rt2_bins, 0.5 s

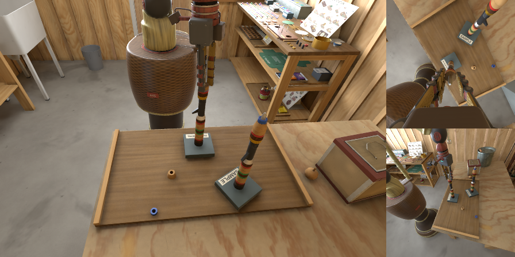R 488 281 305, 0 7 -100, 98 -18 -1, 30. Camera 1018 332 622, -72 -10 -69, -18 98 4

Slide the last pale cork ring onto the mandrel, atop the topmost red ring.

0 128 128 124 128 127 128 175
